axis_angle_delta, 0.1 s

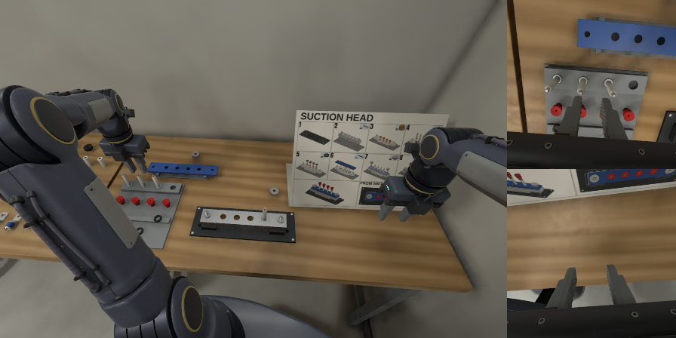R 439 -182 141, 0 0 -100, 29 -96 0, 40. L 366 530 104, 0 -1 -100, 28 -96 1, 25. Base. Camera 46 29 632, 63 24 -74, 36 -93 0

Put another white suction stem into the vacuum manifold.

right position: 0.0 0.0 0.0
left position: -0.1 1.6 -1.3; rotation: 0.93 -0.38 0.05 0.4
